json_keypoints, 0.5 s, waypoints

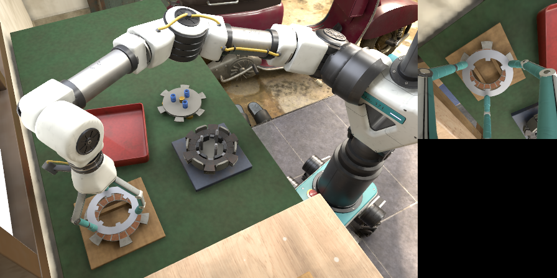R 764 -254 72, 0 0 -100, -96 -27 0, 103, tips 0 -56 199, 51 29 199, -51 28 199. Camera 808 129 787, -39 -44 -81, -77 64 2
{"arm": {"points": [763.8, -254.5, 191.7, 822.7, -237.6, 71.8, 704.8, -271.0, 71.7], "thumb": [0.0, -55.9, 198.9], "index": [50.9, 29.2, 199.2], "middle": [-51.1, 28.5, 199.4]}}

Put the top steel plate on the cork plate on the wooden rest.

{"arm": {"points": [764.5, -252.7, 159.0, 815.9, -236.8, 38.9, 712.7, -268.0, 39.0], "thumb": [0.0, -43.7, 198.2], "index": [31.3, 18.2, 198.1], "middle": [-31.8, 17.9, 198.4]}}
